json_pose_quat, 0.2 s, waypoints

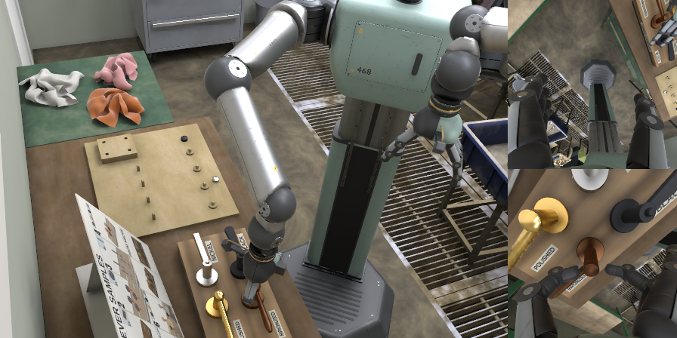R 584 -166 99, -9 -5 -99, -99 6 9, 35, tips 0 -27 129, 23 102 130, 0 25 131, -23 101 131. L 394 117 428, 0 0 -100, 0 -100 0, 126, tips 0 76 145, 23 -74 147, 0 -74 147, -23 -74 147. Base. Camera 1307 -10 1160, -71 -18 -68, -31 95 6
{"right": {"position": [0.584, -0.166, 0.099], "rotation": [0.050, 0.687, -0.725, -0.013], "gripper": 0.035, "thumb": [0.000, -0.027, 0.129], "index": [0.023, 0.102, 0.130], "middle": [0.000, 0.025, 0.131], "ring": [-0.023, 0.101, 0.131]}, "left": {"position": [0.394, 0.117, 0.428], "rotation": [0.000, -1.000, 0.000, 0.001], "gripper": 0.126, "thumb": [0.000, 0.076, 0.145], "index": [0.023, -0.074, 0.147], "middle": [0.000, -0.074, 0.147], "ring": [-0.023, -0.074, 0.147]}, "base": [0.000, 0.000, 0.000]}

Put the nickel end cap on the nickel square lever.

{"right": {"position": [0.571, -0.175, 0.119], "gripper": 0.034, "ring": [-0.023, 0.102, 0.130]}, "left": {"position": [0.395, 0.118, 0.428]}}
